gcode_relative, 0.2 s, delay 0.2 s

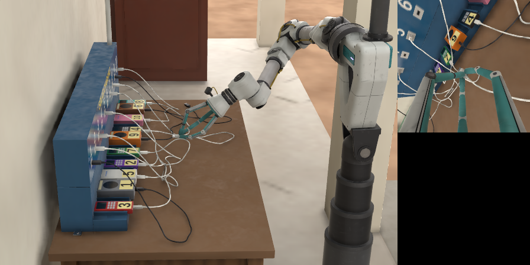R 558 -291 96, 78 6 -62, -61 -5 -79, 5, tips 0 -3 195, 11 1 198, -12 2 199. Base. Camera 664 1859 1052, -7 -91 -40, -100 8 0

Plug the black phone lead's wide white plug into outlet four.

G91 G1 X32.6 Y27.7 Z20.6 A0.4 B0.0 C-0.9 S5.4
